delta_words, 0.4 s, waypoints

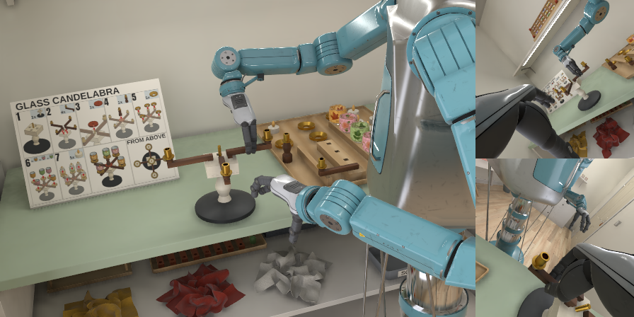R -12 596 1285, 10 100 0, 16 -2 -99, 8, tips 13 34 124, 17 56 126, 4 57 125. L 30 590 949, -31 84 44, 49 54 -68, 96, tips 15 12 123, 21 -106 124, 4 -106 125. Base. Camera 763, -3 44 90, 100 8 0

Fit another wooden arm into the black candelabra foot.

R down 8 tipleft 1 close 8t504526490i503480491m500492496 L left 1 away 1
